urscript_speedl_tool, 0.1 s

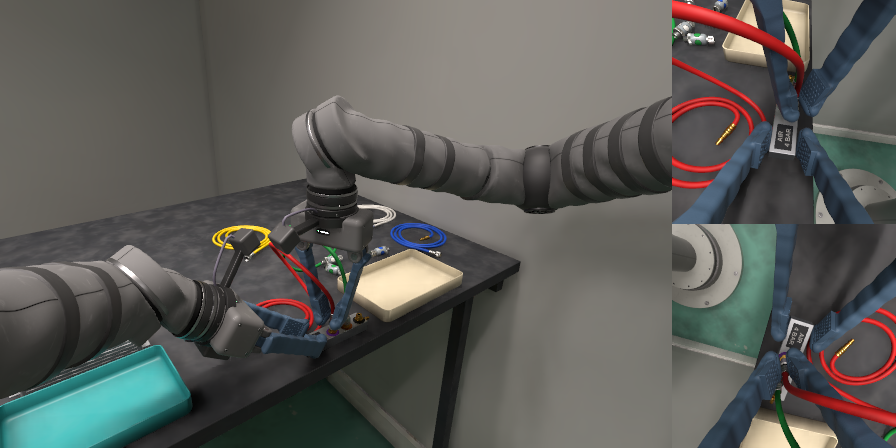R -3 346 482, 0 100 0, -90 0 43, 6. L -37 371 465, 64 59 49, 61 0 -79, 27. Camera 396, 1 39 92, 100 -1 0

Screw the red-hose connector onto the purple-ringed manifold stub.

speedl(in_tool([-0.002, 0.018, 0.001, -0.02, 0.03, 2.07]), a=5) # right
rq_move(255) # right
speedl(in_tool([0.000, 0.000, 0.000, 0.00, 0.00, 0.00]), a=5) # left
rq_move(220) # left
